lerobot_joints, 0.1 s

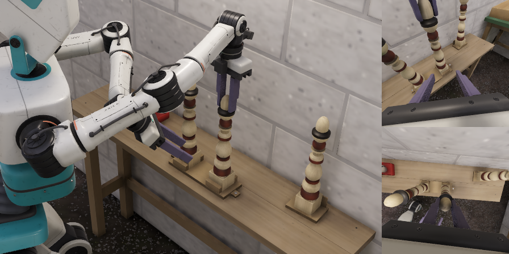R joints 111 5 -100 39 -71 102 15, 592 -97 319, 0 0 -100, 33 -95 0, 35. L joints 96 -3 -100 108 -132 91 107, 457 -104 193, 72 -10 -69, -13 -99 0, 68. Torso joints 298. Base. Camera -67 -1340 1256, 33 74 -59, 92 -39 2
{"right_j1.pos": 111.1, "right_j2.pos": 4.7, "right_j3.pos": -99.7, "right_j4.pos": 39.0, "right_j5.pos": -70.7, "right_j6.pos": 101.6, "right_j7.pos": 15.4, "right_grip.pos": 27, "left_j1.pos": 96.1, "left_j2.pos": -3.3, "left_j3.pos": -100.0, "left_j4.pos": 108.1, "left_j5.pos": -132.1, "left_j6.pos": 91.0, "left_j7.pos": 107.5, "left_grip.pos": 53, "t1.pos": 297.8, "forward.pos": 0.0, "left.pos": 0.0, "turn_left.pos": 0.0}

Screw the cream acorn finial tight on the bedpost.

{"right_j1.pos": 111.5, "right_j2.pos": 4.5, "right_j3.pos": -101.0, "right_j4.pos": 38.4, "right_j5.pos": -69.4, "right_j6.pos": 101.3, "right_j7.pos": 44.3, "right_grip.pos": 18, "left_j1.pos": 96.1, "left_j2.pos": -3.3, "left_j3.pos": -100.0, "left_j4.pos": 108.0, "left_j5.pos": -132.1, "left_j6.pos": 91.0, "left_j7.pos": 107.4, "left_grip.pos": 53, "t1.pos": 297.8, "forward.pos": 0.0, "left.pos": 0.0, "turn_left.pos": 0.0}
